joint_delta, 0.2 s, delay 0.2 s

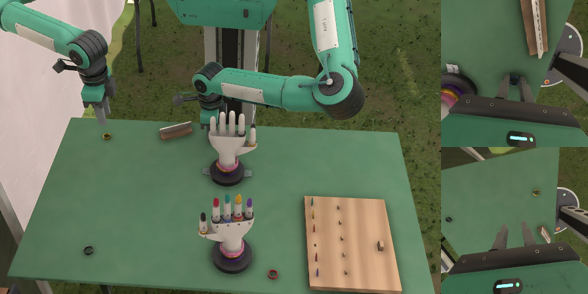R joints 70 62 -81 129 -102 89 -28, 434 -260 178, -1 1 -100, -100 -8 1, 31. L joints 72 13 -117 121 -123 75 32, 300 -2 16, 1 0 -100, -100 -8 -1, 22. Torso joints 666. Base. Camera 1388 207 1094, -69 -12 -71, -16 99 -1

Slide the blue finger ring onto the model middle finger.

L517503517521521515504496 B500500500
